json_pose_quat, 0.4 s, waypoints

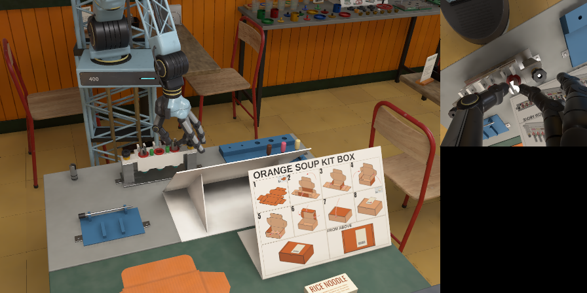R 492 243 937, 0 1 -100, 27 96 0, 16, tips 0 -20 175, 30 94 176, 0 19 178, -30 103 173. Base. Camera 1815 248 1786, -83 10 -55, 9 99 3
{"arm": {"position": [0.492, 0.243, 0.937], "rotation": [0.002, -0.138, -0.990, -0.002], "gripper": 0.016, "thumb": [0.000, -0.020, 0.175], "index": [0.030, 0.094, 0.176], "middle": [0.000, 0.019, 0.178], "ring": [-0.030, 0.103, 0.173]}, "base": [0.000, 0.000, 0.000]}

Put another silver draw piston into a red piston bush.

{"arm": {"position": [0.492, 0.243, 0.929], "rotation": [0.002, -0.137, -0.991, -0.002], "gripper": 0.000, "thumb": [0.000, -0.009, 0.171], "middle": [0.000, 0.001, 0.171], "ring": [-0.030, 0.109, 0.169]}}
